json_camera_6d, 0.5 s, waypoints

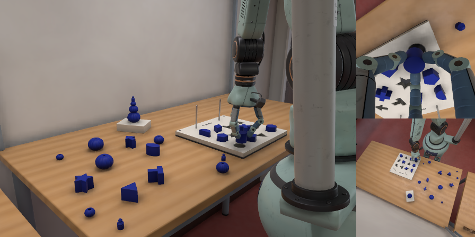R 196 43 908, -1 96 29, -98 -6 20, 29, tips 0 -24 146, 17 10 146, -21 12 146. Base. Camera 365, 0 -96 -29
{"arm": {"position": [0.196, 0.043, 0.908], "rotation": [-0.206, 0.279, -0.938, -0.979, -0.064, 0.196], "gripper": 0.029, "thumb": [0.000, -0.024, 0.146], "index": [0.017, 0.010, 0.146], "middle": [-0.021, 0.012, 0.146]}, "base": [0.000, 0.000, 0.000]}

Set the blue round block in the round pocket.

{"arm": {"position": [0.191, 0.053, 0.910], "rotation": [-0.205, 0.277, -0.939, -0.979, -0.061, 0.196], "gripper": 0.014, "thumb": [0.000, -0.017, 0.142], "index": [0.007, 0.005, 0.141], "middle": [-0.010, 0.006, 0.141]}, "base": [-0.001, 0.000, 0.000]}
